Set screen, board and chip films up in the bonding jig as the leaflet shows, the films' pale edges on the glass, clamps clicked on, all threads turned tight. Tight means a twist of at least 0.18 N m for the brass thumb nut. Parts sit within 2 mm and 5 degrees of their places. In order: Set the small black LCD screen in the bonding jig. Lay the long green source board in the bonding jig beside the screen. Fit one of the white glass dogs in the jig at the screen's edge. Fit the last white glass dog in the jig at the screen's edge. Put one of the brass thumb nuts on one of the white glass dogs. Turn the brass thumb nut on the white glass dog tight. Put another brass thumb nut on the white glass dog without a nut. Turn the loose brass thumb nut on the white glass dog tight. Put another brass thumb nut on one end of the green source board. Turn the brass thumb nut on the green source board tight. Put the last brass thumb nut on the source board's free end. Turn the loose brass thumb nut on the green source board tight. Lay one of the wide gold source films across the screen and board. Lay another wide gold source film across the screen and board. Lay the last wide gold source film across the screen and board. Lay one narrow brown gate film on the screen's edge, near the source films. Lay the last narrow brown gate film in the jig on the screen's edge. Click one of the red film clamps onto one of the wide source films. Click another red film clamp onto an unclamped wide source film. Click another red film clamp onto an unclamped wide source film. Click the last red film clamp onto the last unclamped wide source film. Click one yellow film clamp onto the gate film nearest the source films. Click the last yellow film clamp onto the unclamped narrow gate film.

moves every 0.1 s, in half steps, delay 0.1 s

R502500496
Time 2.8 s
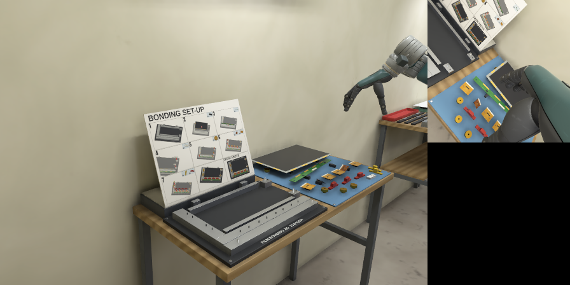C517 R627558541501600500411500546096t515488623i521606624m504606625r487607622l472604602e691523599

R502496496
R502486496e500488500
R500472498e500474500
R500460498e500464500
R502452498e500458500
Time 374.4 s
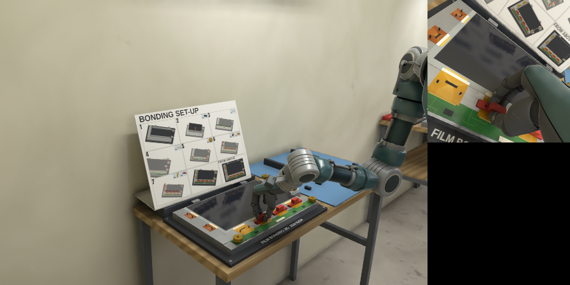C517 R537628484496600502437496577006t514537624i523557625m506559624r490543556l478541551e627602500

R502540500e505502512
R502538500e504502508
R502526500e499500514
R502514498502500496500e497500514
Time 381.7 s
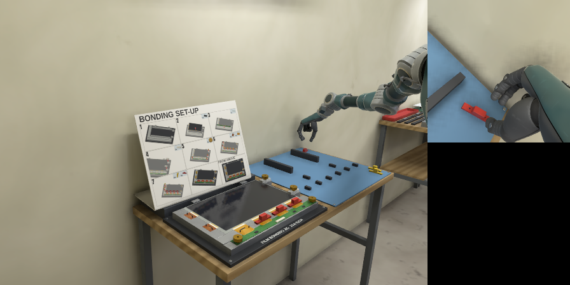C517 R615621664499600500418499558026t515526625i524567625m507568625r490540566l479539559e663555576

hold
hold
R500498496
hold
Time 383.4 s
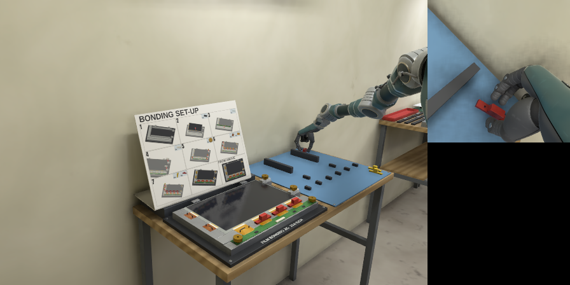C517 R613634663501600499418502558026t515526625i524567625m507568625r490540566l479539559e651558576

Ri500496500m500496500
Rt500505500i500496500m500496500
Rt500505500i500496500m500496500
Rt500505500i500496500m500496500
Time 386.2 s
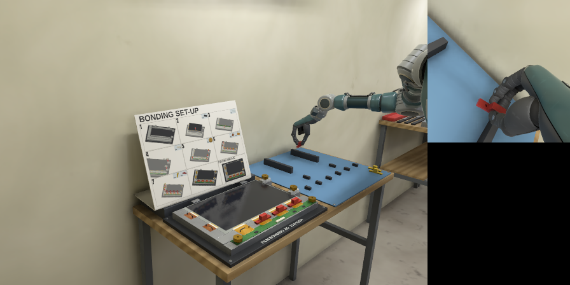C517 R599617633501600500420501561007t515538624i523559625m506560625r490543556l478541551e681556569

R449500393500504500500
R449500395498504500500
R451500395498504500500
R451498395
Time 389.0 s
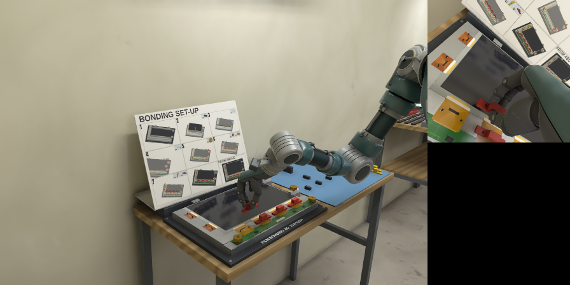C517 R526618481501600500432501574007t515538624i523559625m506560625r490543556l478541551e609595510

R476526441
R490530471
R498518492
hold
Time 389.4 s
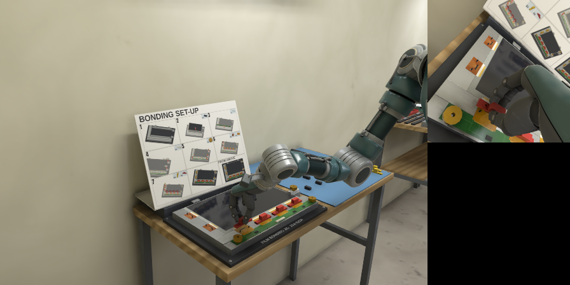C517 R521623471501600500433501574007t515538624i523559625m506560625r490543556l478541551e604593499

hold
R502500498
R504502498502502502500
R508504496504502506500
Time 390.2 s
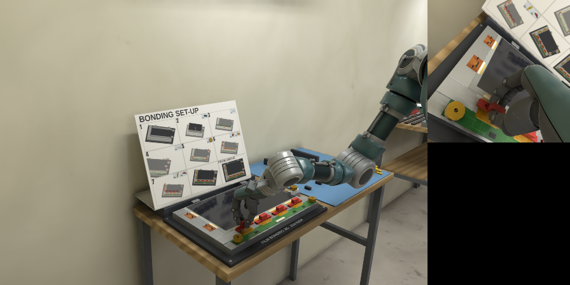C517 R522625470496600504434495575007t515538624i523559625m506560625r490543556l478541551e606594499

R502510498
Rt501516494
hold
hold
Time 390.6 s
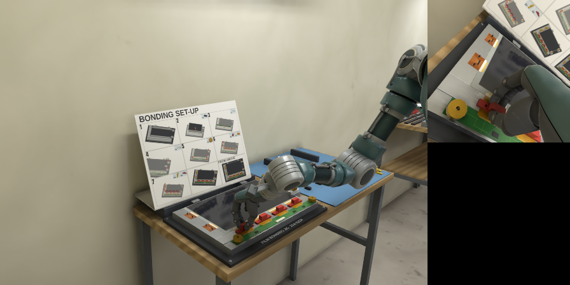C517 R522627470496600504433494574007t515538624i523559625m506560625r490543556l478541551e607595499

R502508498t501519493i498489496m499489495
R502516498t502521491i498488495m499488494
R504522498
R504528500
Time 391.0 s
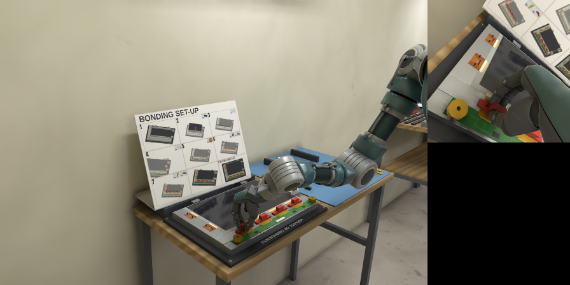C517 R522627470495600504433494574006t514538624i523559625m505559624r490543556l478541551e607595499

R504534500m500489495
R504538500t504524490i499490496m500490496
R504538498
R504536498
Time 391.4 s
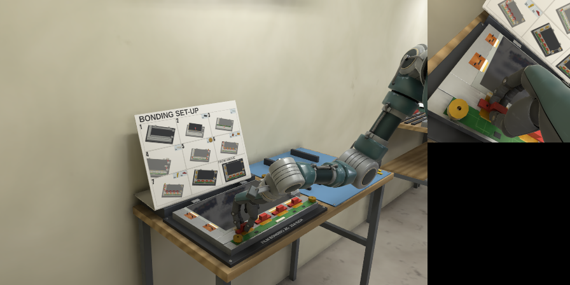C517 R522628470494600504434493574006t514538623i523559624m506559624r490543556l478541551e607595499

R502524500e500502506
R502512500e498500508
R502502500
R502494498
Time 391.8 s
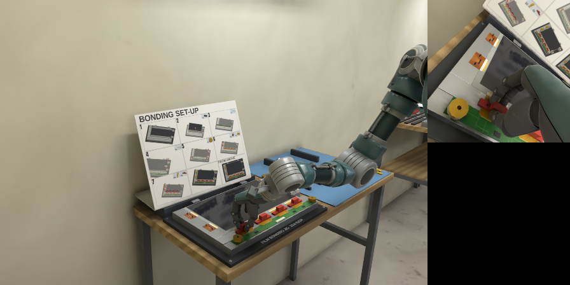C517 R522628470495600504433494574006t514539623i524560624m506560624r490543556l478541551e607595499

R502494498
R502494498
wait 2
R502496498t502512496i499494499m500494498
R502498498t499500500i500499500m500499500
Rt500499500i500501500m500501500
Rt500499499i500502499m500502499
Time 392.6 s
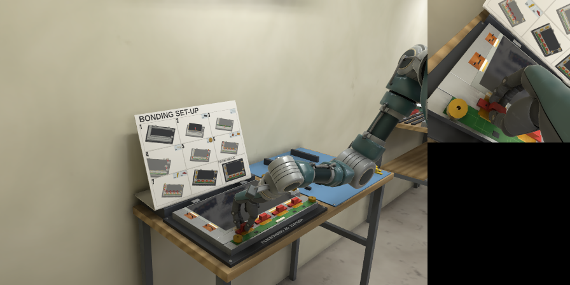C517 R522627470496600504433494574008t514537624i524560625m506561625r490543556l478541551e607595499

Rt500499499i500502499m500502499
Rt500498500i500503500m500503500
Rt500492501i500505501m500505501r500498504l500499503
Rt501492501m500503501r500499503
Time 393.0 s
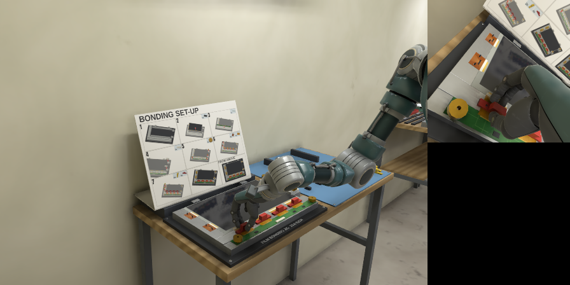C517 R522627470496600504433494574013t514535623i524563624m506563624r490543556l478541551e607595499

Ri500501500r500498507l501498506
Rr500500504l501499503
Rr500500504
Rt500499500r500500502l500500502
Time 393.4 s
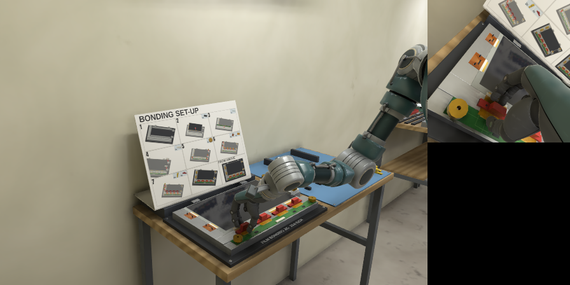C517 R522627470496600504433494574023t515528624i524566625m506566625r490541562l478539556e607595499

Ri500501500r500500502l500500503
Rl500500502
Rr500499501l501500502
Rr500499501
R502498498
R502482498
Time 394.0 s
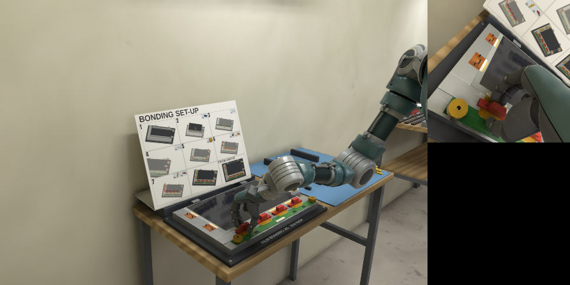C517 R522627470496600504433494574025t515527624i524567625m506566625r490541565l479539560e607595499

R502462498
R502452498
R502456498
R502470498
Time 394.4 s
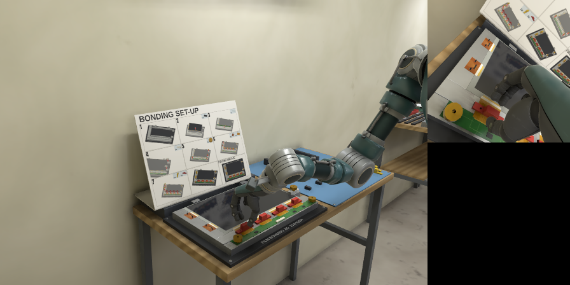C517 R522621470496600504433494574025t515527624i524567625m506566625r490540566l479539560e606594499

hold
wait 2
Ri500501501
Rt500493502i499509503m500494495
Rt500480502i497522502m499482481
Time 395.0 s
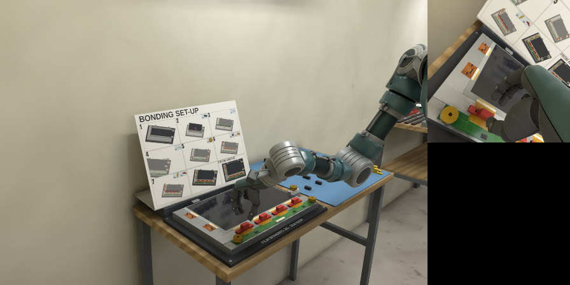C517 R522618470496600504433494574025t515527624i524567625m506566625r490540566l479539560e605593499

Rt500468500i494531499m499477462
Rt500469497i494528496m500485461
Ri494516496m501497472
Rm501501487
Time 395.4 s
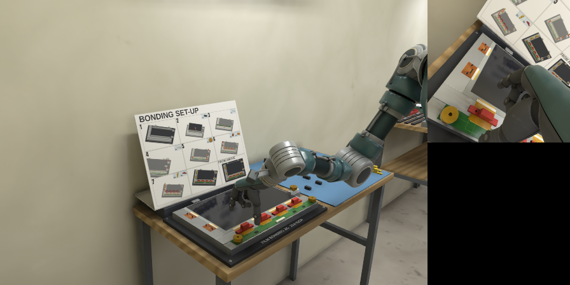C517 R522618470496600504433494574060t515497625i519600626m505543588r490540566l479539560e605593499

hold
Rm500500498
R510498505500502500500t500509501i500496501
R529498522500508500500t500515502i500490502
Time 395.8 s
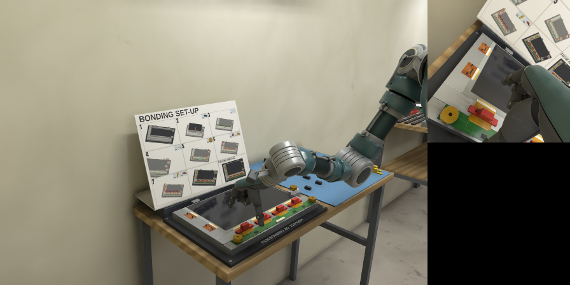C517 R522618470496600504433494574071t515489623i515605624m506544575r490540566l479539560e605593499

R551500541500514500500t500515501i500488501
R570500558500520500500t500512500i500487500e549522541
R582500569500524500500t500510500i500489500e557522547
R589500575500526500500t500512500i500488500e565522546
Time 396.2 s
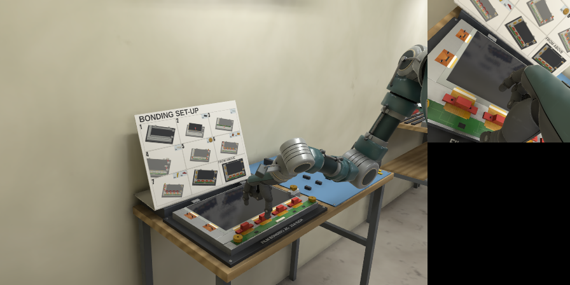C517 R533617480496600504442495581045t515507625i515589625m506544574r490540566l479539560e611597504

R591500575500526498500t500512500i500488500e574522535
R591500575500526498500t500510500i500488500e587522513
R589502575500526498500t500509500i500488500e598520494
R591502575500526500500t500501500i500496500e600516490
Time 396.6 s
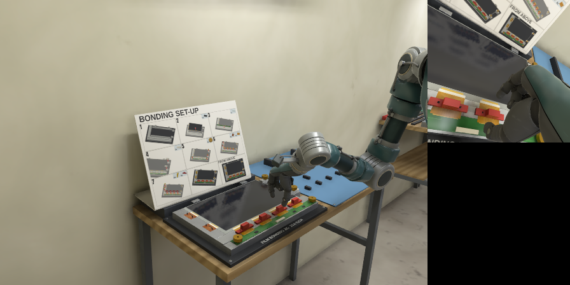C517 R552617496497600504458496591024t515520625i515574625m506544574r490540566l479539560e627601511

R591500575500526500500t502517495i502481495m500500498r500500499l500500498e594508496
R591500575500526498500t501502500i500497500m501500500r500500501l500500499e588502505
R589502575500526498500t501511498i501490498m500500499r500500499e585494511
R589502575502526500500t499494502i499506502m500500501r500500501l500500501
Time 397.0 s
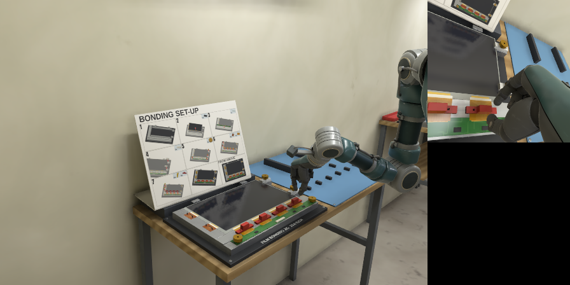C517 R571618511498600503475497597009t516529623i516563624m507544573r490540566l479539559e648603510

R589500575502526500500t499496501i499505501
R589500575500526498500
R589500575500526498500
R589500575500526500500e581472515
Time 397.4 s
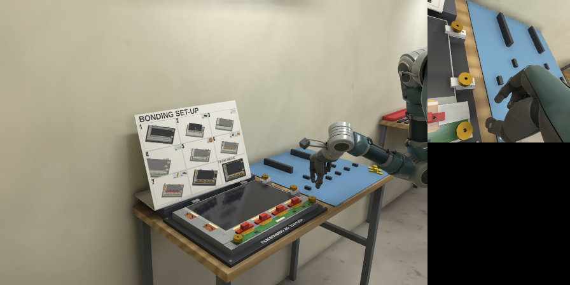C517 R589618527499600502494498600014t515526624i515567625m506544574r490540566l479539559e666600514

R587500575500526500500e581468513
R587500577500526500500e576464505
R587500575500526500500e574462497
R589500573502526498500e570462494
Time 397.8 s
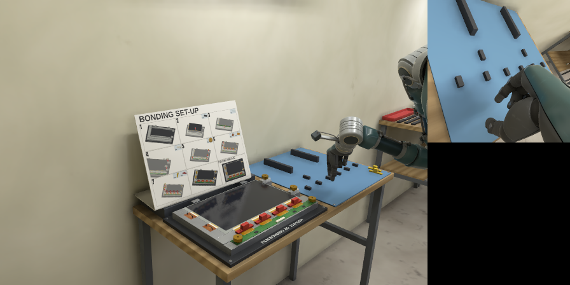C517 R608618544499600502513498599015t515526624i515567625m506544574r490540566l479539560e683594515

R589500573502526498500e563460488
R589500573500526500500e557462486
R589500573500526500500e551464487
R589500573500526500500e543468487
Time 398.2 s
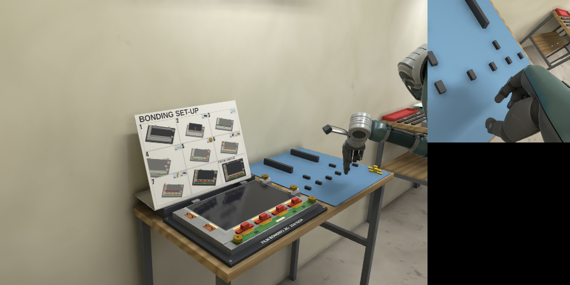C517 R626618559500600501531499595015t515526624i515567625m506544574r490540566l479539560e697586513

R587500573500526500500e535470490
R587500573500526500500e528474494
R587500573500526500500e522478499
R587500575500526500500e518480505
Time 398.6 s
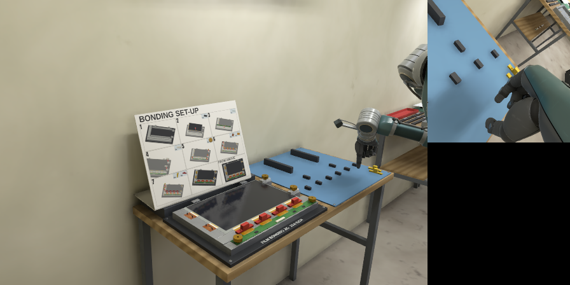C517 R645618575500600501548500587015t515526624i515567625m506544574r490540566l479539560e705579511

R585500575500526500500e513484511
R585498575500524498500e509486517
R585500573502524498500e505488522
R583502571502524500500e503490524
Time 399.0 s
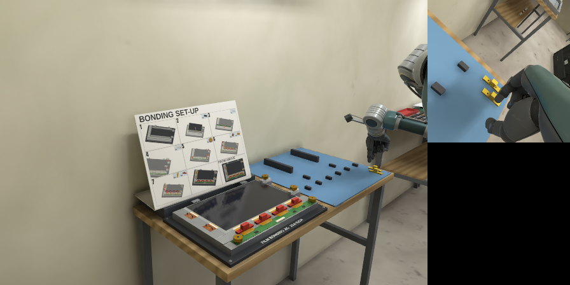C517 R664618591500600500563500577015t515526624i515567625m506544574r490540566l479539560e708575512

R572506562500522500500e499494524
R551514543500516500500e495500520
R528520524502510498500
R510514507
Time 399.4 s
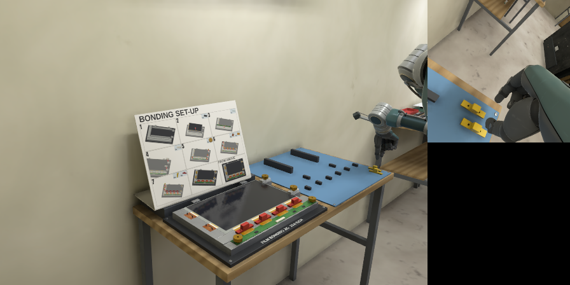C517 R677621602499600500574501568015t515526624i515567625m506544574r490540566l479539560e708574517

hold
R498498496500500500500
R498498498
hold
